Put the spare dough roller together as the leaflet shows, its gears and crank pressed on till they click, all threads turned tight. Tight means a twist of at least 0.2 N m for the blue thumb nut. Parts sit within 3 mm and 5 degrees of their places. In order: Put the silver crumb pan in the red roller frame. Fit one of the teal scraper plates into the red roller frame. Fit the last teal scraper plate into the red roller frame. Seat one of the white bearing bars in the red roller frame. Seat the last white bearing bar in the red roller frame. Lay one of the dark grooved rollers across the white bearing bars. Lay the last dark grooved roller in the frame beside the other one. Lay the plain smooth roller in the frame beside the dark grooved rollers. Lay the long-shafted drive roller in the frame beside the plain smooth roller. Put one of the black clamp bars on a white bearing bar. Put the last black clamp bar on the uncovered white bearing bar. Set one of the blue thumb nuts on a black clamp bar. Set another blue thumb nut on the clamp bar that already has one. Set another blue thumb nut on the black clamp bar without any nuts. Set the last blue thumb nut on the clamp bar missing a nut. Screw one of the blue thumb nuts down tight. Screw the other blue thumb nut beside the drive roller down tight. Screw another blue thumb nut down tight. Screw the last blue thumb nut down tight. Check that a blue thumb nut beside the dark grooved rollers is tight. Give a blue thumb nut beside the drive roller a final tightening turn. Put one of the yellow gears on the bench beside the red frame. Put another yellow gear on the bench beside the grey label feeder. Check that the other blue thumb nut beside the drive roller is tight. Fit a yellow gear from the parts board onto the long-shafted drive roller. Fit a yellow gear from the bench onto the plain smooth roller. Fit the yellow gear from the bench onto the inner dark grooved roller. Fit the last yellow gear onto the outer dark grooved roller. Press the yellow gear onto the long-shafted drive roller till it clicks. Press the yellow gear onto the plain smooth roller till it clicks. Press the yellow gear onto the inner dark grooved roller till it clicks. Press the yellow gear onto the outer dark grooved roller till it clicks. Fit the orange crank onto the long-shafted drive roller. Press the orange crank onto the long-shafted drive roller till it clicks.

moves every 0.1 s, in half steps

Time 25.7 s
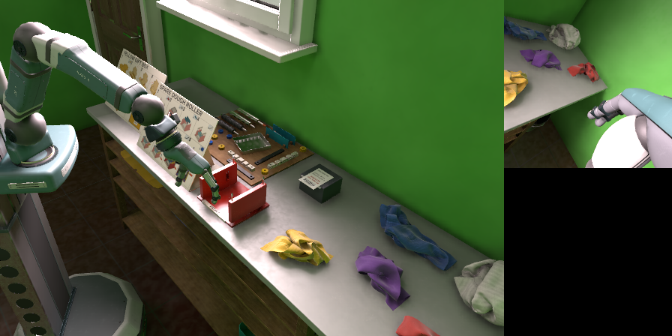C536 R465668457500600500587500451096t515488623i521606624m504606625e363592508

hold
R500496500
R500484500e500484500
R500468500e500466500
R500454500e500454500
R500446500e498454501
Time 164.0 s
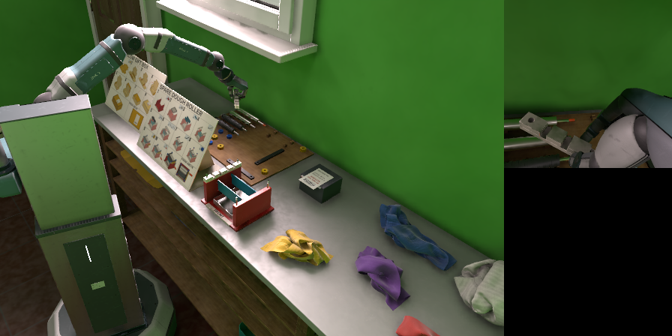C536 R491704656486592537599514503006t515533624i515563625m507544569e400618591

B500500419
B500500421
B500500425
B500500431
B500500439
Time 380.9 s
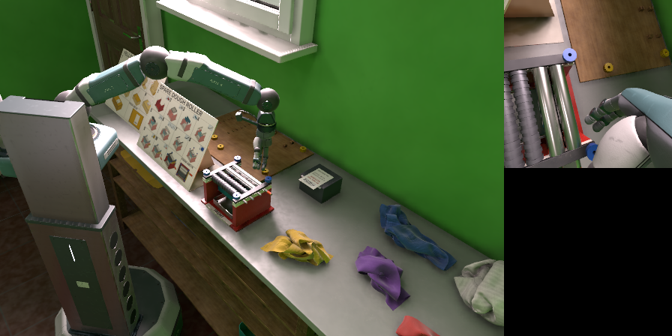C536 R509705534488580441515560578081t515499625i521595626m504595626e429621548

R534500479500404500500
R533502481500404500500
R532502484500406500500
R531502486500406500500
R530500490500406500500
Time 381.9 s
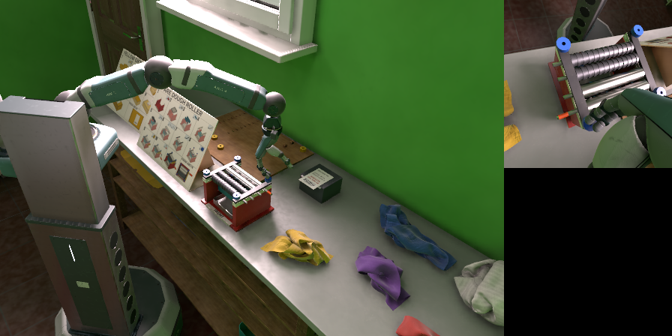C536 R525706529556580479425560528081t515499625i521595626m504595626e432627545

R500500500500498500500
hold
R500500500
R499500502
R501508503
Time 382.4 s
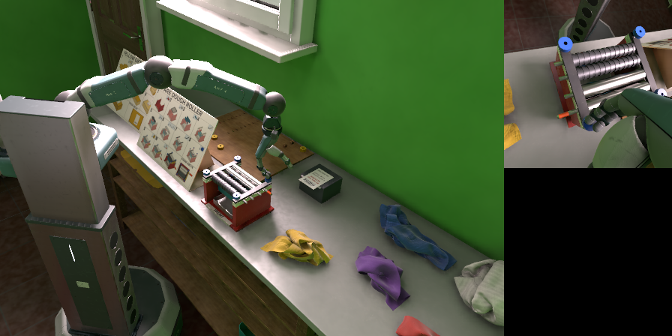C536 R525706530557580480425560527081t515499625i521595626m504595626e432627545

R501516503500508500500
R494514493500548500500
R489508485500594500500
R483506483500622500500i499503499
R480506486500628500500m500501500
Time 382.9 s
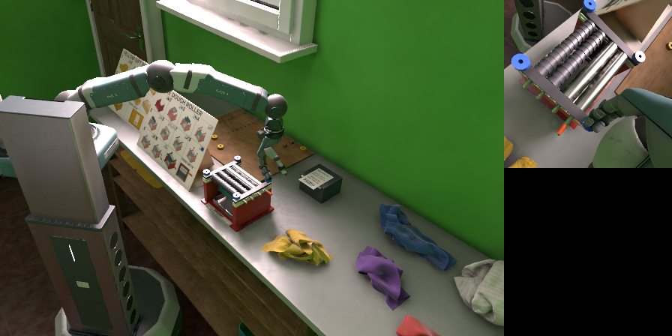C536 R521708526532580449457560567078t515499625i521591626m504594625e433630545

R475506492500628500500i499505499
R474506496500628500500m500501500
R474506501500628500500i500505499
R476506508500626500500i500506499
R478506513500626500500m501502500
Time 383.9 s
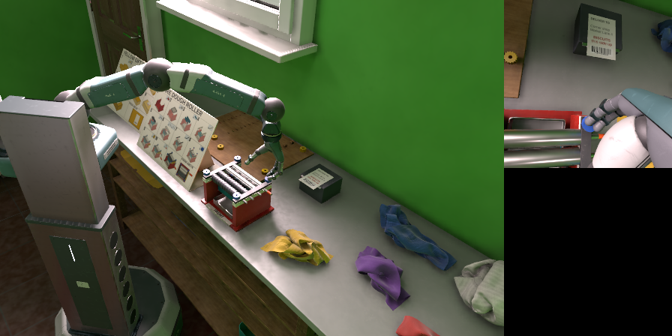C536 R509708534440580506580560492080t515499625i520593625m504595625e432627542

R510506525502628501500i502508499
R514506525500628500500i502509499
R518506520501626503500m500501500
R522506515501626503500
R527506508500626500500i502509498m499499500
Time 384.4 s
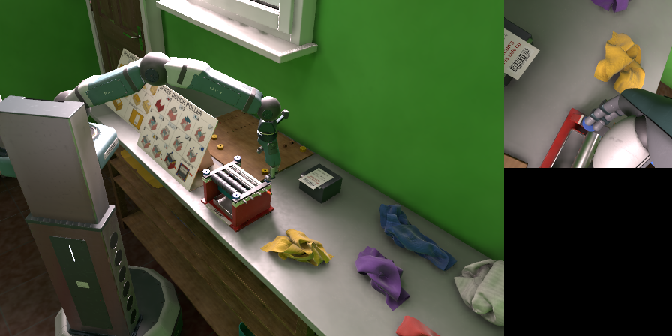C536 R515707541480580556528560425080t515499625i521593626m505596625e430623543

R526506504500628500500
R527506498500628500500
R524506492502628501500
R521506485502626501500i501509498
R518508481501626503500
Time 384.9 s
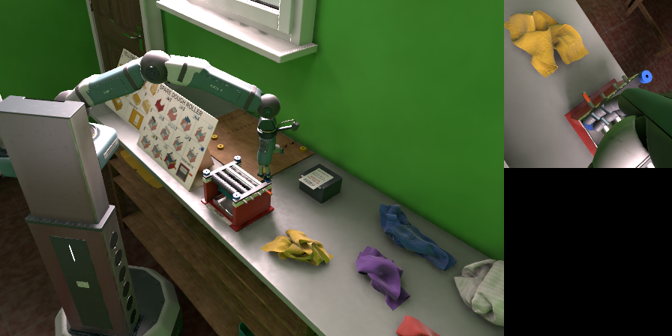C536 R524707539542580543445561442080t515499625i522594625m504595625e430622545

R513508477501628503500
R509504476500620500500
R502494484500578500500
R500486496500524500500
R497486507500458500500i500506499
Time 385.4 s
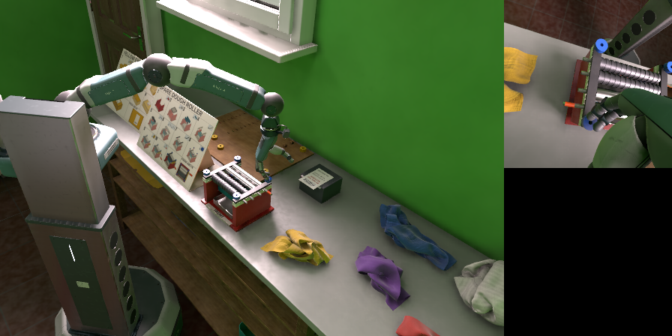C536 R526706534559580510421560486084t515499625i522602624m504595625e431625545

R495490518500406500500i499496501
R489496522500380500500i499493502
R485500522500374500500i499493501
R481500516500374500500i500496501
R476498512500374500500i500498500
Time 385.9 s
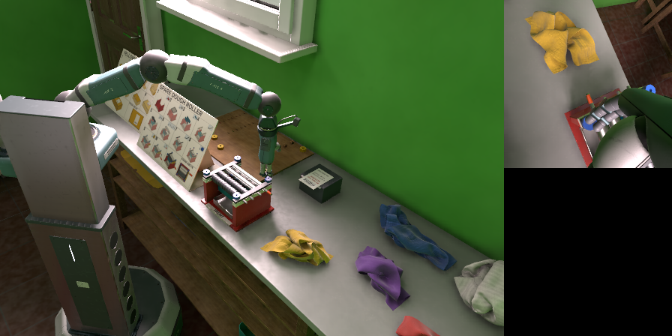C536 R522705540526580554465560428081t515499625i521595625m504595625e430622545

R474498505500374500500
R474500501500374500500
R476500495500374500500
R478500491500374500500
R480500486500372500500
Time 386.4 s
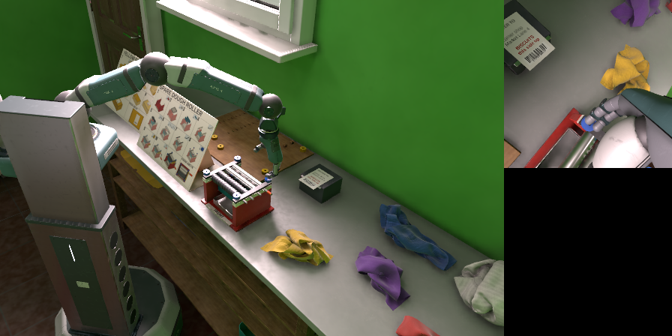C536 R512705539458580543556560443081t515499625i521594625m504595625e430623543

R481500482500374500500
R487500478500374500500
R492500476500374500500
R499500476500374500500
R503500475500374500500
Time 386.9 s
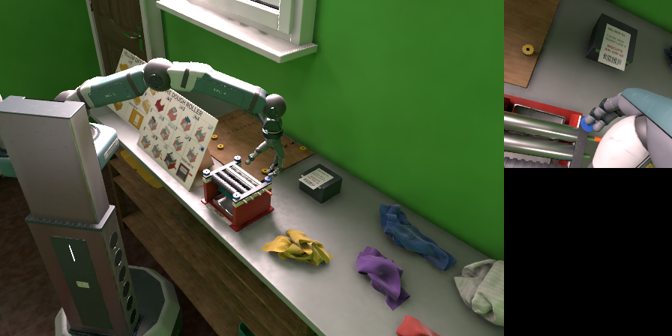C536 R510705531443580480576560526081t515499625i521594625m504595625e432627542

R509500478500374500500
R512500479500374500500
R519500484500374500500
R522498487500374500500
R524500492500374500500
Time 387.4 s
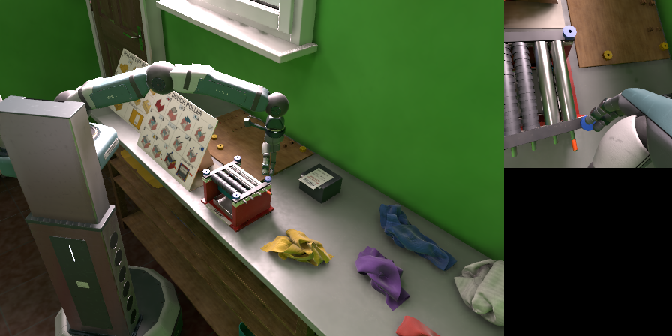C536 R516705525493580440510560579081t515499625i521594625m504595625e433630544

R525500497500374500500
R524502505500374500500
R524504511500374500500
R522504515500374500500
R517504517500382500500
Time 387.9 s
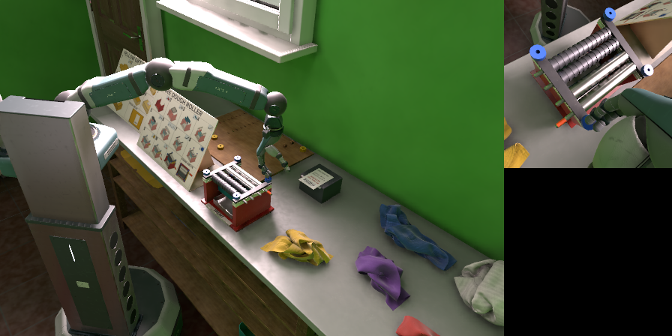C536 R524706528547580462438560550081t515499625i521594625m504595625e433628545

R510502513500424500500
R502500505500470500500
hold
R500500500
R500502500
R500510500
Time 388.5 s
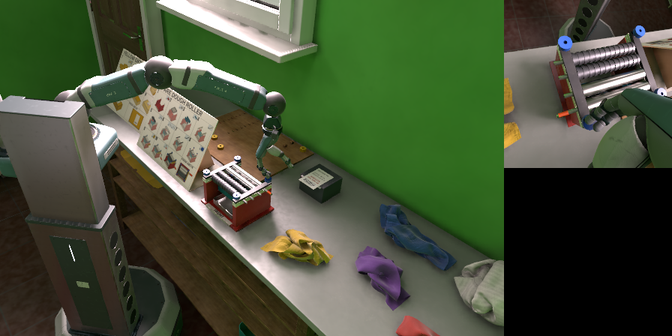C536 R525706530557580480425560527081t515499625i521594625m504595625e432627545

R499518497500508500500
R493516491500548500500
R487508484500594500500
R483506483500622500500
R480506486500628500500i500504500
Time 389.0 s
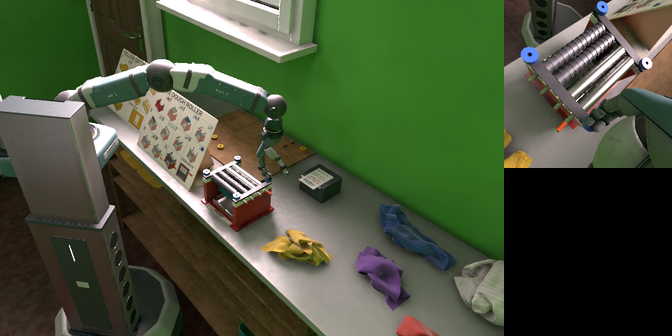C536 R522708527538580453450560562078t515499625i521591626m504594625e433630545

R478506491500628500500i500505500m500501501
R475506497500626500500i500506500
R475506503500626500500i500507499
R476506508500628500500i500508499
R478506513500628500500i500509498
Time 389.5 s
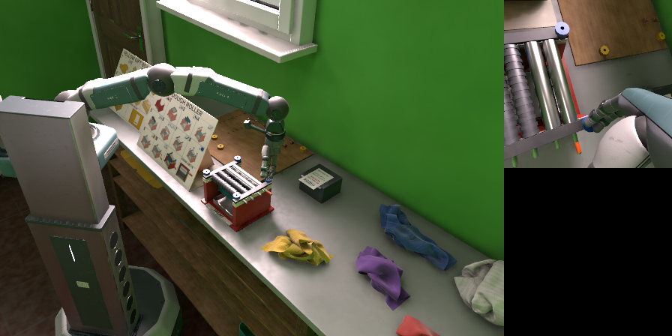C536 R514708526481580443525560576078t515499625i521590626m504593625e434632543

R481506516500628500500m500502500
R488506521500628500500i500510498m500502500
R492506525500628500500m500502500
R498506527500628500500i500510498
R503506527500628500500i501511498
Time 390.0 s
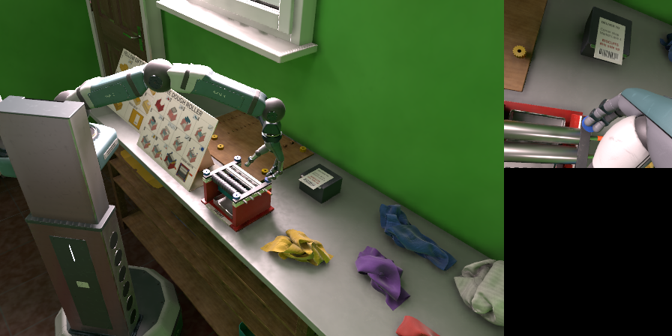C536 R509708534440580499580560501079t515499625i520592626m504594625e432627542

R510506523500628500500i501511498m500503500
R515506521501626503500i501511498
R521506519501626503500
R524506516500628500500i501511498
R527506508500628500500i502511498
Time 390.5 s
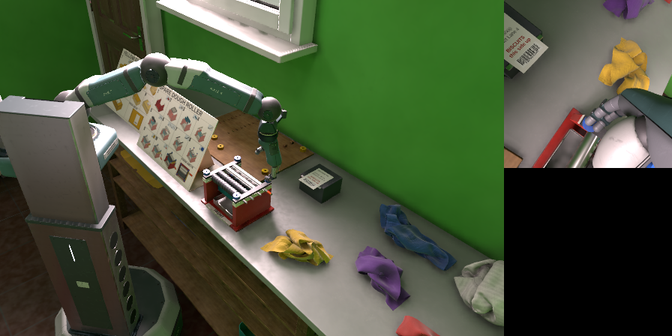C536 R514708541473580554536560429080t515499625i520593625m504595625e430623543

R526506504500626500500i502511498
R527508496501626503500
R525508490502628501500i503510498
R523508485500628500500m501500500
R518508481500626500500
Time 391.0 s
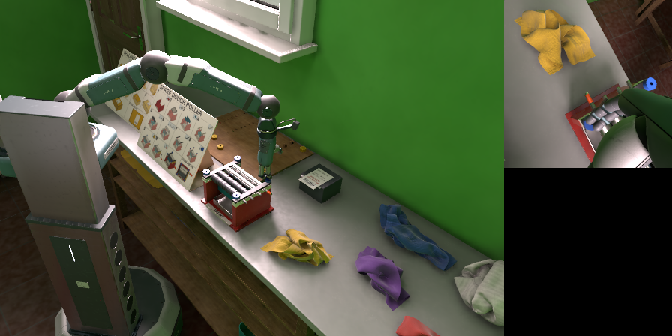C536 R523707540537580548452560437081t515499625i521595625m504596625e430623545

R513508477502626501500
R509506476500620500500m500499500
R505496482500578500500
R500488494500524500500m499499500
R497486507500456500500i501506499
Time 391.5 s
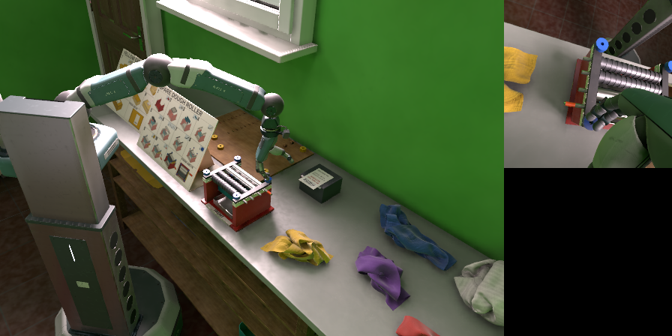C536 R526707534560580509421560488085t515499625i523602624m505595625e431625545

R495490518500406500500i499497501
R489496522500380500500i498492502
R486500520500374500500i498492502
R481500516500374500500
R476500512500374500500i500497500
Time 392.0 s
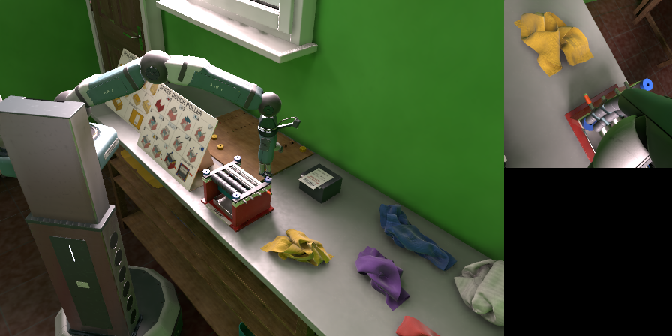C536 R523705540532580551458560432082t515499625i521596625m504595625e430622544

R474500507500374500500
R476498501500374500500
R476500495500374500500
R476500491500374500500
R478500485500374500500
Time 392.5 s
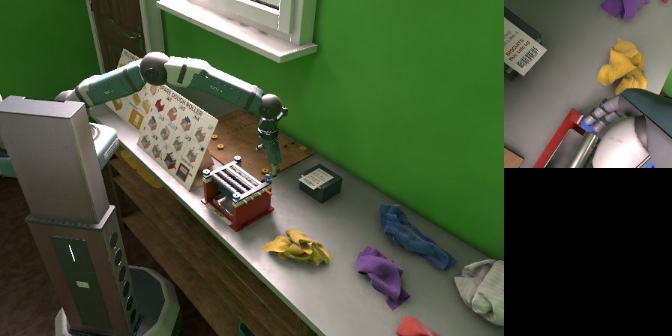C536 R513705540462580547550560438080t515499625i521594625m504595625e430623543

R483500483500374500500
R489500479500374500500
R492500476500374500500
R498500473500374500500
R503500475500374500500
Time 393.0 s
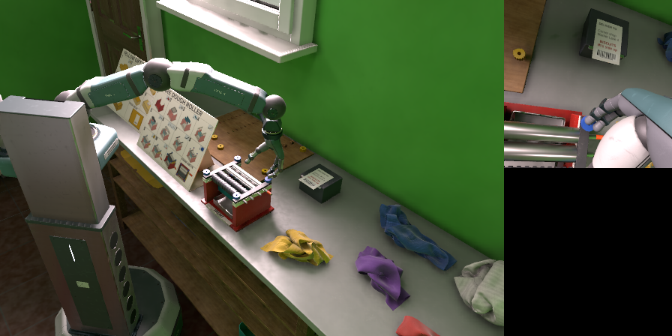C536 R509705532442580487578560518080t515499625i521594625m504595625e432628542

R511500478500374500500
R514500480500374500500
R517500483500374500500
R520500486500374500500
R524500494500374500500
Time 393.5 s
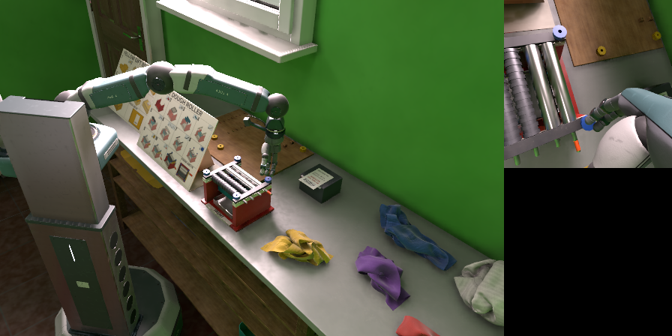C536 R515705525487580441518560578080t515499625i521594625m504595625e433630544

R526500499500374500500
R525500503500374500500
R522502509500374500500
R520504514500374500500
R517504517500382500500
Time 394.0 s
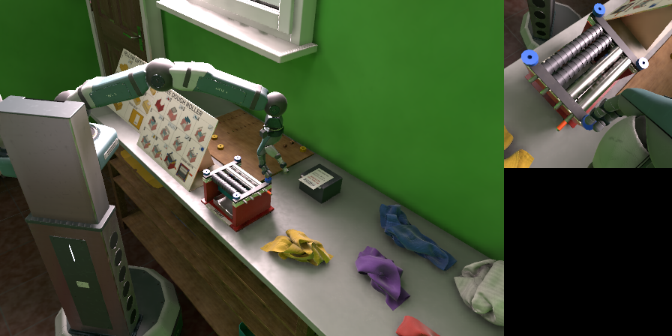C536 R523706527543580457444560557080t515499625i521594625m504595625e433628545

R510502513500424500500
R504500506500470500500
R501500503500494500500
hold
hold
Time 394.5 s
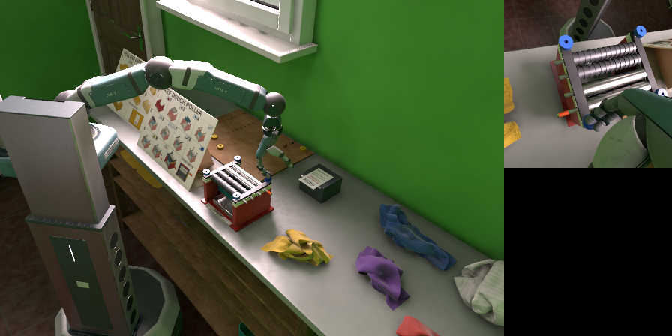C536 R525706530557580480425560526080t515499625i521594625m504595625e432627545

R498510499
R497518497500510500500
R493516491500552500500
R487508484500596500500i500501500
R483506483500620500500i500503500
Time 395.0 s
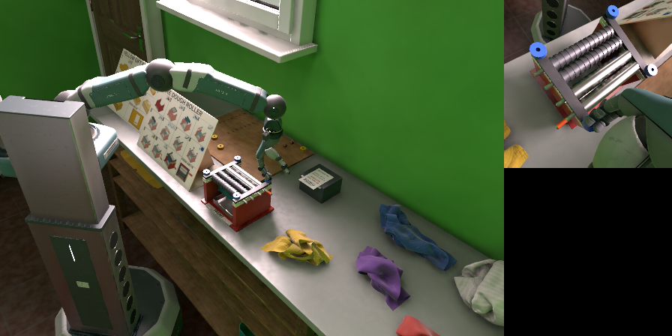C536 R523708528547580463438560550078t515499625i521591626m504594625e433629545

R480506486500626500500i500504500
R476506491500628500500i500505500
R474506496500628500500i500506499
R475506503500628500500i500507499
R476506508500628500500i500508499m501501501
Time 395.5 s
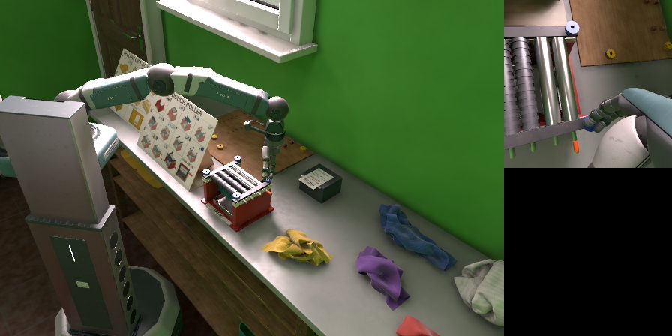C536 R514708526481580443526560576078t515499625i521590626m504593625e434632544

R478506513500628500500i501509499
R482506519500628500500m501502501
R487506523500626500500i500509498m501502500
R492506525500626500500i500510498
R498506527500628500500
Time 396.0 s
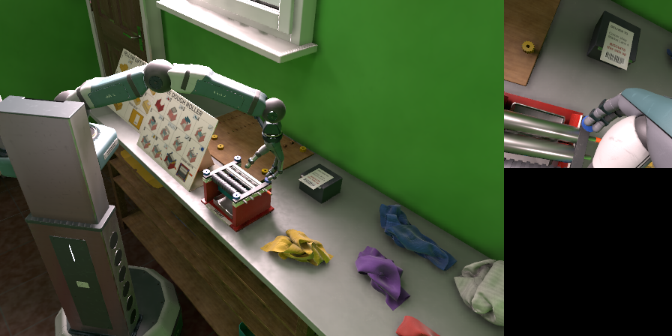C536 R509708532441580492580560510079t515499625i521592626m505594626e432628542

R503506527501628503500i500510498
R510506523501628503500i501511498
R515506523500628500500m500502500
R519508518500626500500i501511498
R522506515500626500500
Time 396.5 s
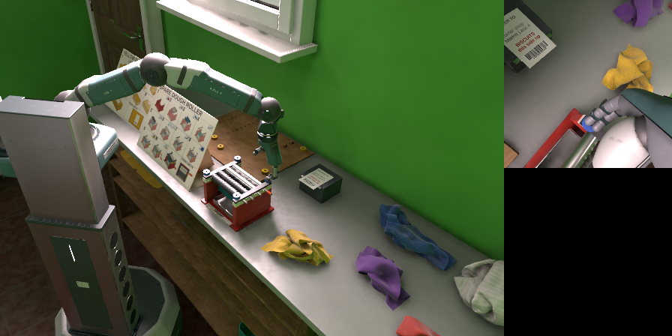C536 R513708540468580550544560433080t515499625i521593626m505595625e430624543

R527508508501628503500
R527508502501628503500m499501500
R527508496502626501500
R524508492500626500500
R522508487500628500500i502510498
